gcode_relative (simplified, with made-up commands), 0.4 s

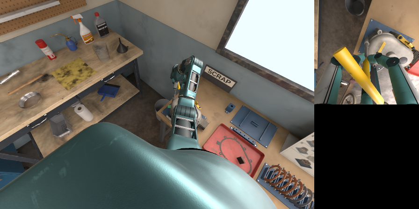R 535 343 239, -1 1 -100, -11 -99 -1, 7, tips 0 -13 150, 9 5 149, -11 6 150. Base. Camera 78 49 889, 36 37 -86, 72 -69 0

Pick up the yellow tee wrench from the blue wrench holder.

G91 G1 X-0.4 Y-0.1 Z-0.9 A0.2 B0.4 C-6.8 S27.3
